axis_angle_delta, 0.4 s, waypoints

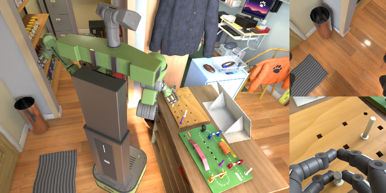R 416 -309 95, 12 -69 -71, -99 -17 0, 0, tips 18 -7 146, 18 6 146, -18 12 147, -18 -12 147. L 139 679 314, 8 49 -87, 99 -17 0, 126, tips 18 74 147, 18 -74 147, -18 -74 147, -18 74 147. Base. Camera -605 -420 1093, 67 25 -70, 41 -91 6

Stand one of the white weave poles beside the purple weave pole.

right position: 2.6 -6.1 3.5; rotation: -0.07 -0.04 -1.00 6.0; thumb: 0.0 0.2 0.0; index: 0.0 -0.4 -0.2; middle: 0.0 -0.8 -0.3; ring: 0.0 0.8 -0.3
left position: 0.0 0.0 0.0
base: 0.0 0.0 0.0
